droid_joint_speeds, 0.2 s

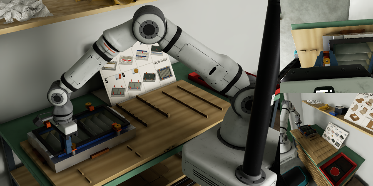R joints -48 47 87 0 45 -41, 474 454 97, 0 1 -100, 100 -3 0, 19. Torso joints 586. Camera -490 947 886, 66 -58 -48, -66 -75 -1

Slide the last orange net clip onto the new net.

[0.02, 0.02, -0.04, 0.01, 0.02, 0.61, 0.85, 0.000]
